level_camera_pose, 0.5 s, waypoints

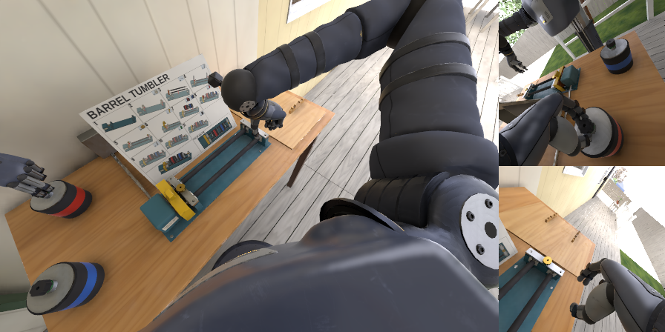R 43 387 368, 0 100 0, 67 0 74, 42, tips 15 18 124, 23 75 125, 6 75 125, -10 40 66, -22 39 60. L -599 442 189, 0 100 1, -98 0 21, 20, tips 14 -26 124, 23 -63 126, 6 -59 124, -10 -43 56, -22 -41 51. Base. Camera 1403, 0 85 52, 100 0 0
R511597342500600500567500574042t500500500i500500500m500500500r500500500l500500500 L350611297500600501402500521020t500500500i500500500m500500500r500500500l500500500 B500500500

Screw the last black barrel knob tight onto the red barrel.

R510597342500600500567500574042i500501501r500500499l500500499 L350611297500600500448500585005t503483496i499513496m500507497
